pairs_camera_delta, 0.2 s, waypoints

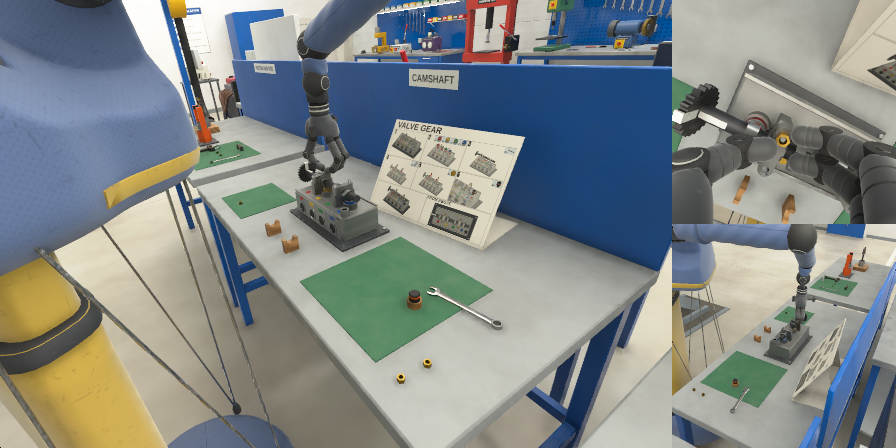R -30 -169 1141, 10 88 47, 82 19 -53, 11, tips 0 -18 158, 15 16 160, -15 16 160. Camera 539, -10 -88 -47

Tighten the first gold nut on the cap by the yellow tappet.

position x=+4 y=+0 z=+0 rotation rx=-2.4 ry=-21.9 rz=-11.7 grip=-7 thumb thumb_x=+0 thumb_y=+5 thumb_z=+0 index index_x=+0 index_y=-5 index_z=+0 middle middle_x=+0 middle_y=-5 middle_z=+0
